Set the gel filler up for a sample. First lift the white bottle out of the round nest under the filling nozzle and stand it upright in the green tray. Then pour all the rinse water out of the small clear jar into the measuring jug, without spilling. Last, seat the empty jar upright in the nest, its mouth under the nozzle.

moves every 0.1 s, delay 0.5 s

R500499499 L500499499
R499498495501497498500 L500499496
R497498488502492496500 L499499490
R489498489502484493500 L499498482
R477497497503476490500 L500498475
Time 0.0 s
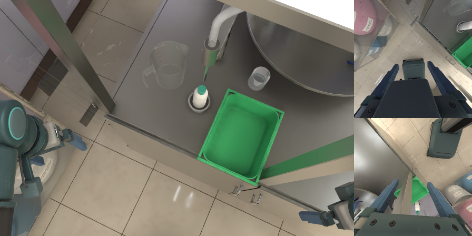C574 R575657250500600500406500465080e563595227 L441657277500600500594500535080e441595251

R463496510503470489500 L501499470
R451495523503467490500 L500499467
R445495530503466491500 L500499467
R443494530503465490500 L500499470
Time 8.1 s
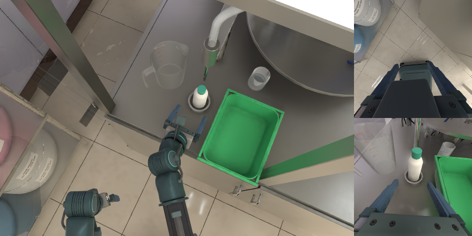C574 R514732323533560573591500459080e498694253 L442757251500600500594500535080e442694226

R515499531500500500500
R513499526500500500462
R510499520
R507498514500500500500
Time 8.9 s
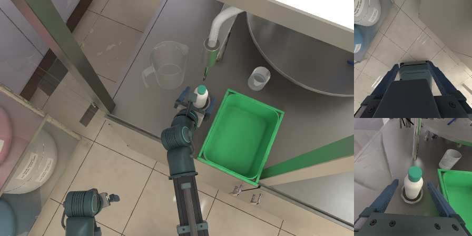C574 R523733341533561572591500459080e505694271 L442757251500600500594500535080e442694226

hold
hold
hold
R500495498502500499504
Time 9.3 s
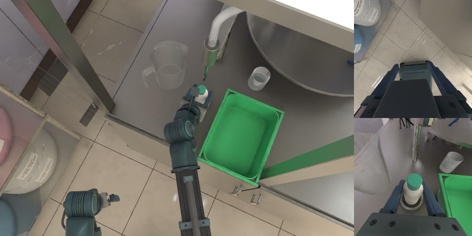C574 R524733343533561572591500459045e506694273 L442757251500600500594500535080e442694226

R499491497504500498500
R498487495506500498500
R498483493508500497500
R499475489511500495500
R500467484515501493500
R502463479516502493500
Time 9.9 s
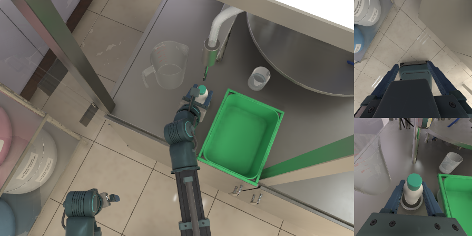C574 R524731343533559574591500459044e506694271 L442757251500600500594500535080e442694226

R506461474517502492500
R510461468516502492500
R515463463515504493500
R522471459511505494500
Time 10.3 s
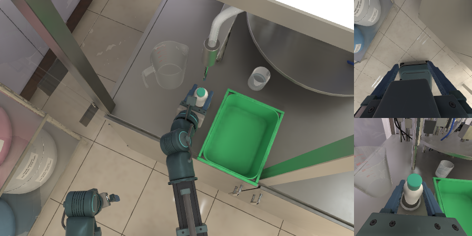C574 R523722338538544582591500458044e503694262 L442757251500600500594500535080e442694226

R527482457507505496500
R531498458500505500500
R533513462494505503500
R532525470489505506500
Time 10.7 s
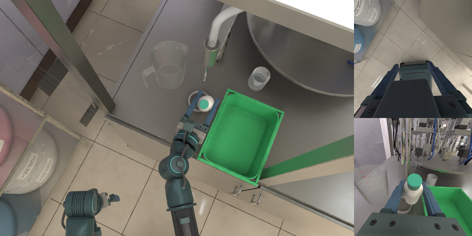C574 R527706325544519588589500455044e504694245 L442757251500600500594500535080e442694226

R528533478486504509500
R521536487485503510500
R515535495485502510500
R510531500486501509500
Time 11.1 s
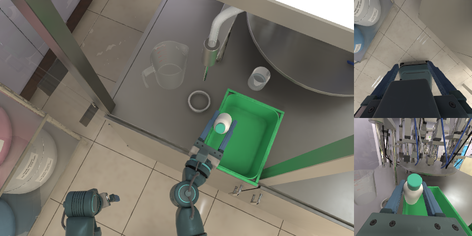C574 R540705307551517584586500448044e512694229 L442757251500600500594500535080e442694226

R507526502488500508500
R505519502491500506500
R503512502494500504500
R502508501496501503500
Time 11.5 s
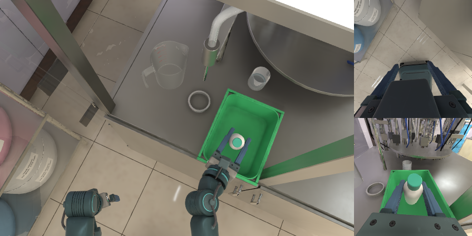C574 R550720301551542576583500444044e520694228 L442757251500600500594500535080e442694226

R501506500497500502500
R500502499498500501500
R500500499
hold
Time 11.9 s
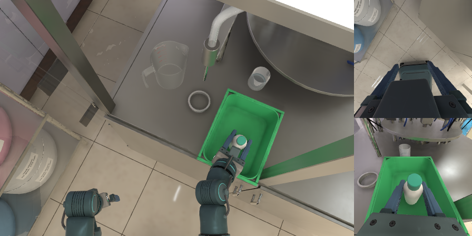C574 R553730302546557568583500444044e524694234 L442757251500600500594500535080e442694226

R500499499
R500499499500500500518
hold
hold
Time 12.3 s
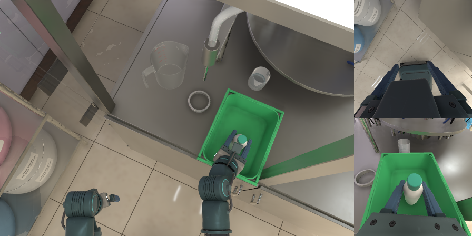C574 R553731303545560566583500444044e525694236 L442757251500600500594500535080e442694226

hold
hold
hold
hold
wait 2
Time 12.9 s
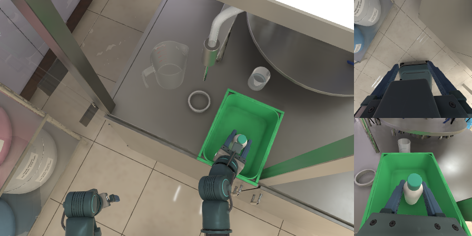C574 R553732303545560566583500444053e525694236 L442757251500600500594500535080e442694226

hold
hold
R500498498
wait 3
R500494498503500499511
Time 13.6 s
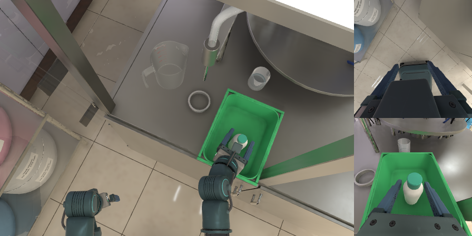C574 R553732303545560566583500444062e525694236 L442757251500600500594500535080e442694226

R499488498505500497513
R499480497508500494500
R499472498512500492510
R500467499514500491500
R502464504515499491500
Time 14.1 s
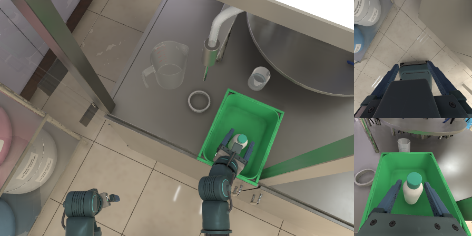C574 R553731303545559567583500444062e524694235 L442757251500600500594500535080e442694226

R508464514514497491500
R514466525513496491500
R516475537510495494500
R516486544505495497500
